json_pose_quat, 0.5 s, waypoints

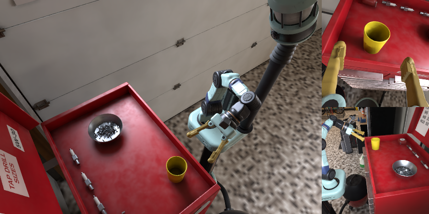R 334 186 1507, 84 -5 -54, -6 -100 0, 100. Camera 657 401 2181, -36 -51 -78, -81 59 0
{"arm": {"position": [0.334, 0.186, 1.507], "rotation": [0.015, 0.878, -0.025, 0.478], "gripper": 0.100}}

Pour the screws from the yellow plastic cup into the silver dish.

{"done": true}
